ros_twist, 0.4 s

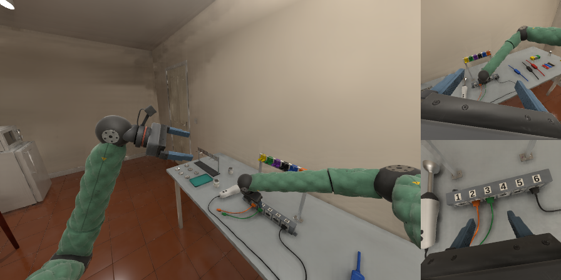R 855 -233 135, 32 -38 -87, -76 -65 0, 70. L 599 101 587, 35 -89 -31, -90 -23 -35, 110. Camera 158 4 748, 95 4 -31, 4 -100 0

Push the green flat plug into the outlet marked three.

right_twist: {linear: {x: -0.001, y: 0.001, z: 0.002}, angular: {x: 0.00, y: 0.00, z: 0.00}}
right_gripper: {position: 0.070}
left_twist: {linear: {x: 0.001, y: 0.000, z: -0.001}, angular: {x: 0.00, y: 0.00, z: 0.00}}
left_gripper: {position: 0.110}
